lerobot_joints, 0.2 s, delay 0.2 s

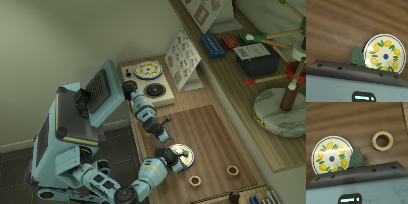R joints 146 57 -113 111 -110 59 57, 614 -289 59, 56 4 -82, 8 -100 0, 0. L joints 128 -2 -91 83 -121 89 90, 594 -80 57, 56 4 -83, 9 -100 1, 0. Torso joints 279. Base. Camera 327 -1107 1420, 12 70 -70, 97 -22 -6
{"right_j1.pos": 145.6, "right_j2.pos": 56.7, "right_j3.pos": -113.4, "right_j4.pos": 110.5, "right_j5.pos": -110.1, "right_j6.pos": 58.8, "right_j7.pos": 56.9, "right_grip.pos": 0, "left_j1.pos": 128.0, "left_j2.pos": -1.5, "left_j3.pos": -91.0, "left_j4.pos": 82.6, "left_j5.pos": -120.9, "left_j6.pos": 88.6, "left_j7.pos": 89.7, "left_grip.pos": 0, "t1.pos": 279.2, "forward.pos": 0.0, "left.pos": 0.0, "turn_left.pos": 0.0}

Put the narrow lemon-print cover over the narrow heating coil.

{"right_j1.pos": 142.4, "right_j2.pos": 57.3, "right_j3.pos": -114.1, "right_j4.pos": 110.9, "right_j5.pos": -114.0, "right_j6.pos": 56.7, "right_j7.pos": 58.6, "right_grip.pos": 0, "left_j1.pos": 125.8, "left_j2.pos": -3.8, "left_j3.pos": -92.6, "left_j4.pos": 79.3, "left_j5.pos": -122.4, "left_j6.pos": 86.9, "left_j7.pos": 89.7, "left_grip.pos": 0, "t1.pos": 279.2, "forward.pos": 0.0, "left.pos": -0.1, "turn_left.pos": 0.0}
